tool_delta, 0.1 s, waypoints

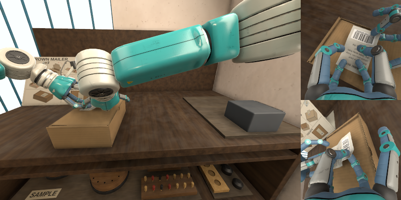R -159 149 368, -29 57 77, 21 82 -53, 0, tips 0 -13 122, 75 0 122, 0 -2 120, -76 0 121. L -237 150 401, 68 64 35, 73 -54 -42, 36, tips 0 27 123, 26 0 123, 0 -23 122, -24 0 122. Base. Head -5 21. Camera 248, 0 35 94, 100 0 0

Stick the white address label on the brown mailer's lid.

R501497498500500500504t500497500i501500500m500504500r500500500 L496497504500499500510t500500500i500500500m500491503r492500503 B500500500 E500501
